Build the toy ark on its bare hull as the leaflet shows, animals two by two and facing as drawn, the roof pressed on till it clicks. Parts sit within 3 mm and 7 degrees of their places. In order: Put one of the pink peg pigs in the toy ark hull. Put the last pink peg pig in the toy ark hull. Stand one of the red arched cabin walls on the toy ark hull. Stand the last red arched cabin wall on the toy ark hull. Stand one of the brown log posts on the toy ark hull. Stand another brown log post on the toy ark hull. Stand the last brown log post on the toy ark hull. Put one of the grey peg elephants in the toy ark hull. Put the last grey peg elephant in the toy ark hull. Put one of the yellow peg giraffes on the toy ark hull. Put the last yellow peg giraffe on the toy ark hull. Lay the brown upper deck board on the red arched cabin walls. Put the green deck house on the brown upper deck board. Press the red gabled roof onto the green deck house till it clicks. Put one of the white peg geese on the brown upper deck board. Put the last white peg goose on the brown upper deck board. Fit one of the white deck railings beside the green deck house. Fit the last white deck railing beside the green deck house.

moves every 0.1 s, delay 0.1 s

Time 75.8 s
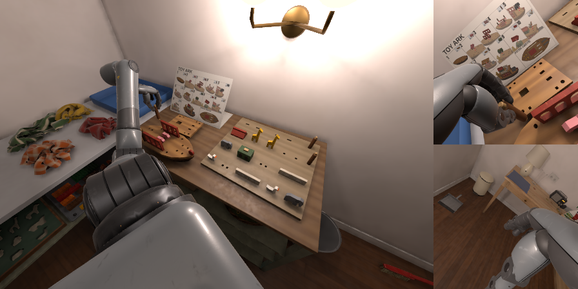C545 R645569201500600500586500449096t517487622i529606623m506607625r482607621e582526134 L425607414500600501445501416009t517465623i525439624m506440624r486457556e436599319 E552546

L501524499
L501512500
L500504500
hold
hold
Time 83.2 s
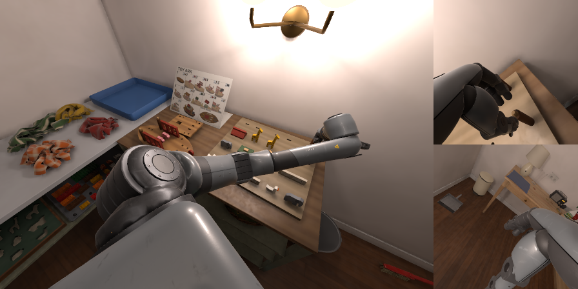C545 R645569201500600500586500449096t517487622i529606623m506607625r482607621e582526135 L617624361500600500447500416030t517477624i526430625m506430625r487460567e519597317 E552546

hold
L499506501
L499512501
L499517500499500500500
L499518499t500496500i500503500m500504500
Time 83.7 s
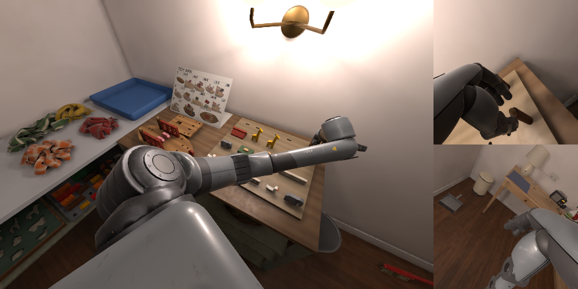C545 R645569201500600500586500449096t517487622i529606623m506607625r482607621e582526135 L617628361500600500446500416030t517477624i526430625m506430625r487460567e519599316 E552546

L499515500t500491500i499509500m500509500
L500510500t500492500i499508500m500507500
L500506500t501494499i500503499m500503499r500500499
Lt500499500i500503500m500503500r500501500
Lt500497500i500505500m500505500
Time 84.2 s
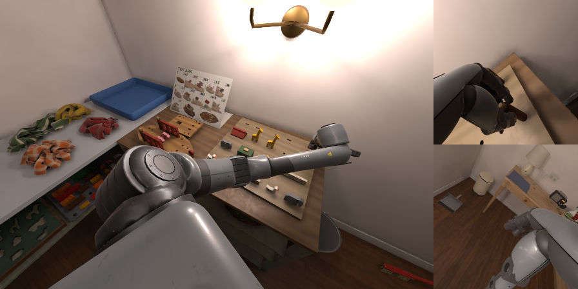C545 R645569201500600500586500449096t517487622i529606623m506607625r482607621e582526135 L617633361500600500446500416014t517468623i525437624m506437625r487460566e518600315 E552546

Li500504500
Lt500498499i500501499m500501499r500499500
Lt501491497i500503499m500503498r500499498
Lt502484495i499507498m500506497r500500497
Lt502483494i499508497m500508496r500500497
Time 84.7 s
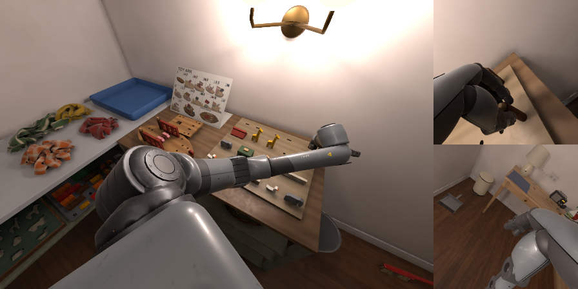C545 R645569201500600500586500449096t517487622i529606623m506607625r482607621e582526135 L617633361500600500446500416010t517466623i525439625m506440624r487460565e518600315 E552546

Lt502484495i499510497r500500497
Lm500509497r500500497
L500498500r500500497
L499491500r500500497
L496482501
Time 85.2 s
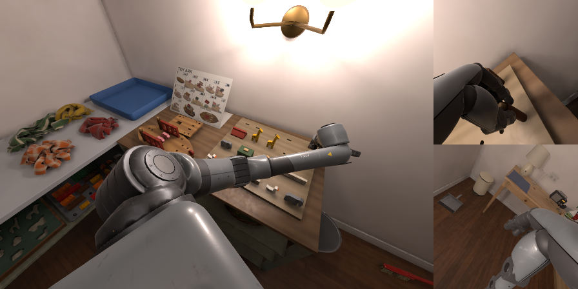C545 R645569201500600500586500449096t517487622i529606623m506607625r482607621e582526135 L617632361500600500446500416009t517466623i525440625m506441625r487460560e518600315 E552546

L487476504t502483494m500508496r500499497
L476474507
L464477510
L456481512r500499499
L452484513e466512511
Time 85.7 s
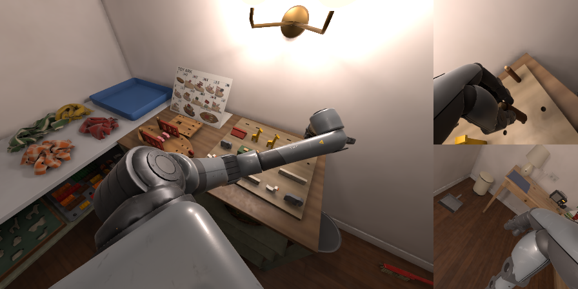C545 R645569201500600500586500449096t517487622i529606623m506607625r482607621e582526135 L602619365501600500446500416009t517466623i525440625m506441625r487459557e508604319 E552546

L450486514
L450488513
L450489512
L449490512
L448491512
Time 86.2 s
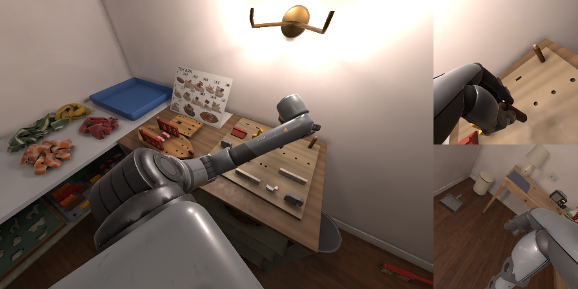C545 R645569201500600500586500449096t517487622i529606623m506607625r482607621e582526135 L577613371501600500446501416009t517466623i525440625m506441625r487458557e492609322 E552546

L448492511
L448492509
L447492508
L447493507
L447493506
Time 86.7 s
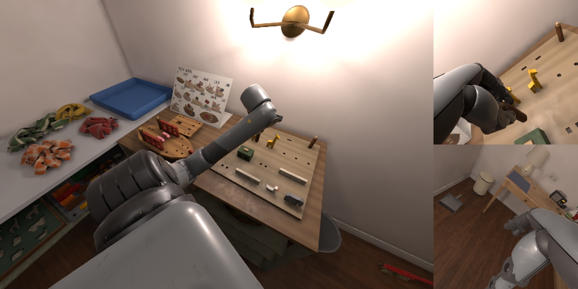C545 R645569201500600500586500449096t517487622i529606623m506607625r482607621e582526135 L545608377500600500446501416009t517466623i525440625m506441625r487458557e469613320 E552546

L448493505
L448493504
L448493502
L447493501
L447493500
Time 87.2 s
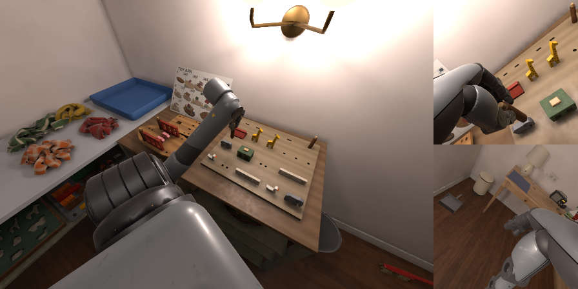C545 R645569201500600500586500449096t517487622i529606623m506607625r482607621e582526135 L519604378500600500446501416009t517466623i525440625m506441625r487458557e456615314 E552546

L447493498
L448493497
L448493497
L448494496e480498482
L448493495e471492481
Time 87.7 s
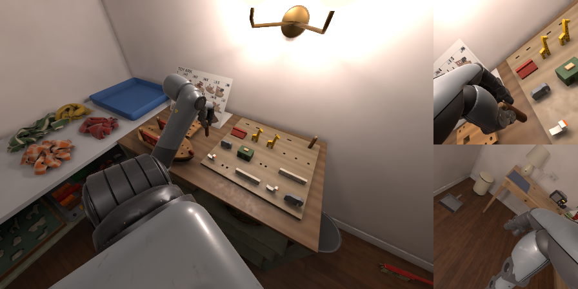C545 R645569201500600500586500449096t517487622i529606623m506607625r482607621e582526135 L490600377500600500446500416009t517466623i525440625m506441625r487458557e445616304 E552546

L447493494500500500500e464487479
L447493493e467487478
L448493492e471487477
L448495492e474487476
L449500492
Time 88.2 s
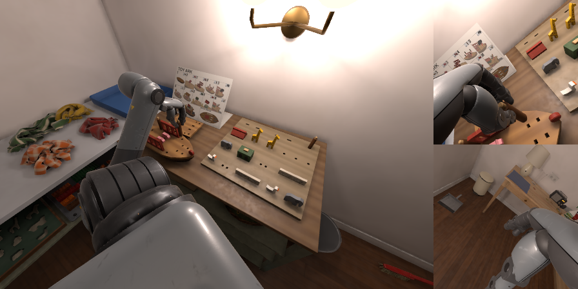C545 R645569201500600500586500449096t517487622i529606623m506607625r482607621e582526135 L458597372500600501445501416009t517466623i525440625m506441625r487458557e425608289 E552546

L455512492500499500500
L464524493t501484495r500499499
L479533496
L493537499
L500532500
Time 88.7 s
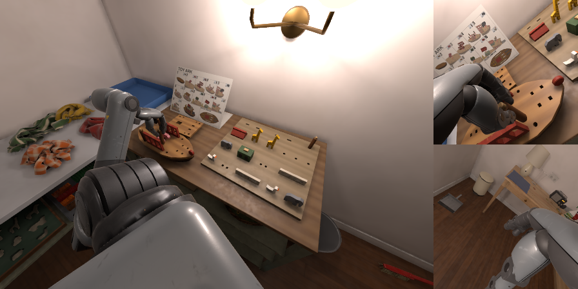C545 R645569201500600500586500449096t517487622i529606623m506607625r482607621e582526135 L443610369501600501446501416009t517466623i525441625m506441625r486457556e427611276 E552546

L501523500
L501512500
hold
L500500500
hold
L500500500
L500501499
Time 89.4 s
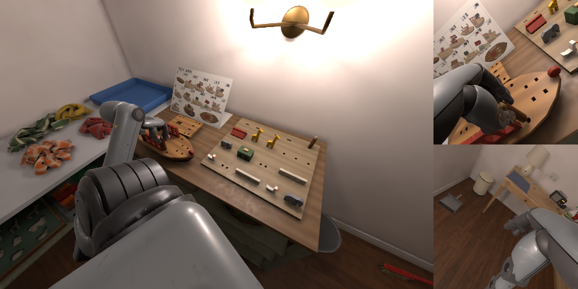C545 R645569201500600500586500449096t517487622i529606623m506607625r482607621e582526135 L443616370500600501446501416009t517466623i525441625m506441625r486457556e428613273 E552546

L500503499
L500504499501500500500
L501504499
L501503499501500500500
L500503499501500500500
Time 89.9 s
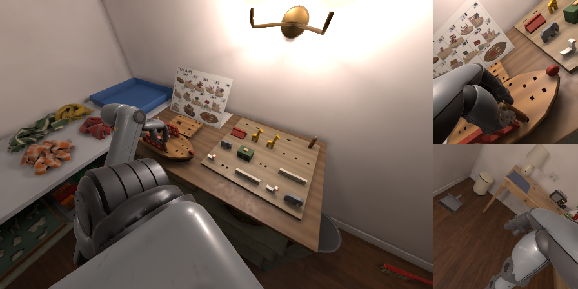C545 R645569201500600500586500449096t517487622i529606623m506607625r482607621e582526135 L443618369500600502446502416009t517466623i525441625m506441625r486457556e429613271 E552546

L500504499
L500504500
L500504500
L500504500
L500504500
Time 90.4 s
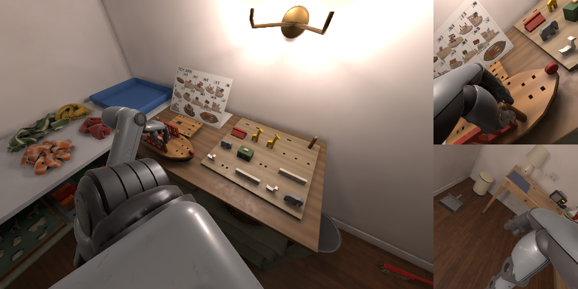C545 R645569201500600500586500449096t517487622i529606623m506607625r482607621e582526135 L443620369500600502446502416009t517466623i525441625m506441625r486457556e430614270 E552546

L500503500
L500503500
L500504500
hold
hold
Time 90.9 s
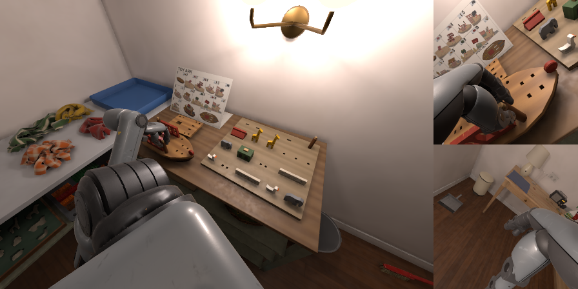C545 R645569201500600500586500449096t517487622i529606623m506607625r482607621e582526135 L443622369500600503446502416009t516466623i525441625m506441625r486457556e431614270 E552546

L500502500t502488496i500507498m500505498
Lt500496499i500502499m500502499
Lt500501500i500499500m500499500
Lt500501500i500499500m500499500
Lt500502500i500498500m500498500
Lt500502500i500498500m500498500
Lt500505500i501494500m500494500r500501502
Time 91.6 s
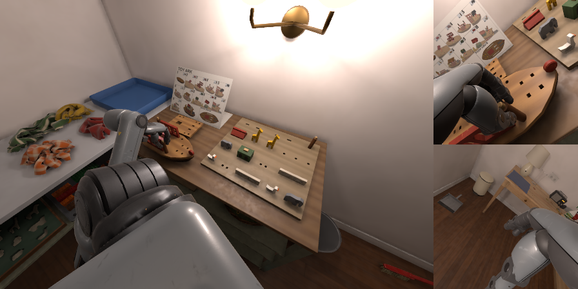C545 R645569201500600500586500449096t517487622i529606623m506607625r482607621e582526134 L443622369500600502446502416014t516469623i525438625m506438625r486457556e431614269 E552546

Lm500495500r500501505
Lt500503500i500497500r500501505
Lr500501505
L500491500r500501505
L500479500r500501505
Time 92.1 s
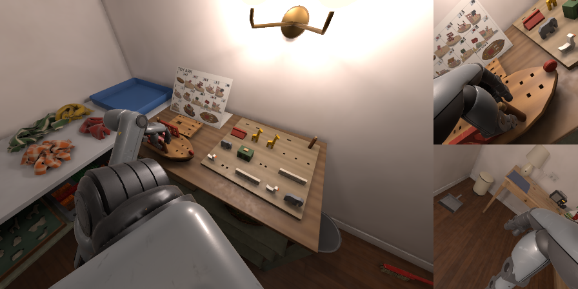C545 R645569201500600500586500449096t517487622i529606623m506607625r482607621e582526135 L443621369500600502446502416023t516473623i525433625m506433625r487459563e430614270 E552546

L500471500
L500470500
L500479500
hold
L500499500500500499500
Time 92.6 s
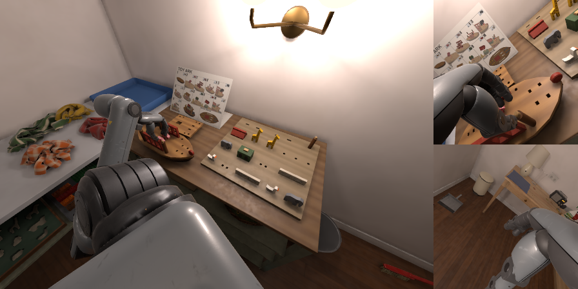C545 R645569201500600500586500449096t517487622i529606623m506607625r482607621e582526135 L443609369500600502446502416023t516473623i525433625m506433625r487459566e426611275 E552546

hold
hold
B500500494
B500500482
R500500499 B500500466
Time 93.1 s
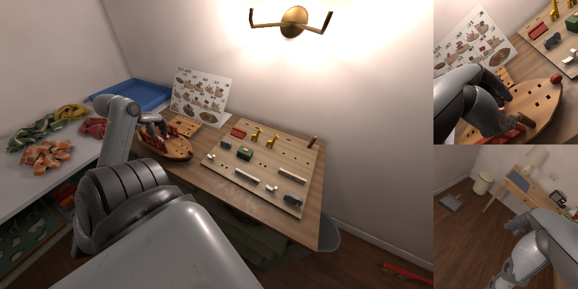C545 R645569201500600500586500449096t517487622i529606623m506607625r482607621e582526134 L443609369501600502446503416023t516473623i525433625m506433625r487459566e427611275 E552546

L501500500 B500500452
R500500498 L502500500 B500500441
R500500498 B500500434
B500500430
B500500429
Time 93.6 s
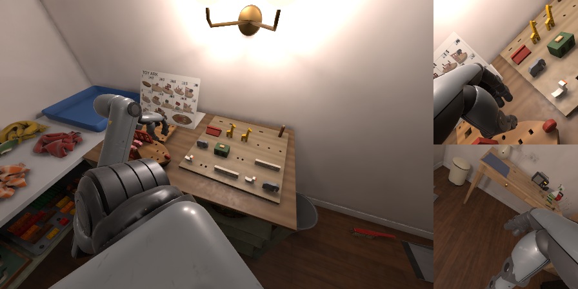C545 R645569200500600500586500449096t517487622i529606623m506607625r482607621e583525137 L443610369501600502446503416023t516473623i525433625m506433625r487459566e425612273 E552546

L500500500500501500500 B500500430
B500500435
B500500444
B499500455
L499500500 B499500468
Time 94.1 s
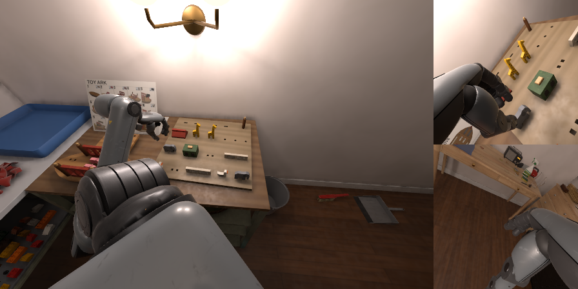C545 R645569200500600500586500449096t517487622i529606623m506607625r482607621e581526134 L443610369501600502445502416023t516473623i525433625m506433625r487459566e426611275 E552546

R499500501 B500500482
R500500502 L499500500
R501500503 L499500500500499500500
hold
L499500500
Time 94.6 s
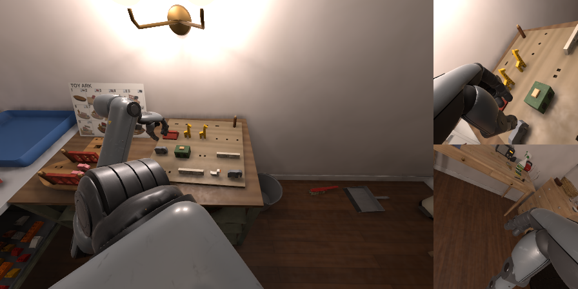C545 R645569201500600500586500449096t517487622i529606623m506607625r482607621e582526134 L443609369501600502446502416023t516473623i525433625m506433625r487459566e426611275 E552546

hold
hold
hold
L510501507
L520501515500499500500t501503500i500497500m500497500
